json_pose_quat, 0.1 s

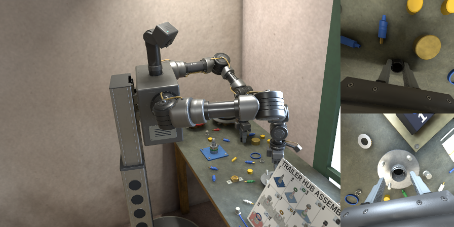R 538 -238 81, 0 0 -100, -37 -93 0, 62. L 518 173 15, 0 0 -100, 7 -100 0, 28. Base. Camera -2 -1384 971, 7 90 -43, 99 -11 -9
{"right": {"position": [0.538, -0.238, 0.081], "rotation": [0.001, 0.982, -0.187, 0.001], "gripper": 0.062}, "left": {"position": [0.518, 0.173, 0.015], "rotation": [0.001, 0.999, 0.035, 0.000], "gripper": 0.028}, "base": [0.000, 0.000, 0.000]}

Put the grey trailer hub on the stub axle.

{"left": {"position": [0.517, 0.173, 0.021], "gripper": 0.021}}
